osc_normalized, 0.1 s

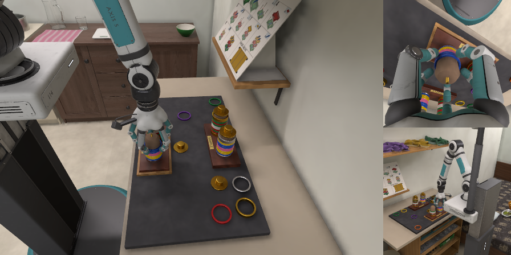R 414 -55 934, 0 0 -100, 45 89 0, 66, tips 0 -41 147, 39 -12 147, 24 33 147, -24 33 147, -39 -12 147. Base. Camera 473 -573 1464, 10 73 -67, 99 -11 3

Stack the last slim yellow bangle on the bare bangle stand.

[0.006, 0.009, 0.069, 0.000, 0.000, 0.000, 0.16, 0.000, 0.000, 0.000, 0.000, 0.000, 0.000, 0.000, 0.000, 0.000, 0.000, 0.000, 0.000, 0.000, 0.000, 0.000, 0.000, 0.000, 0.000]
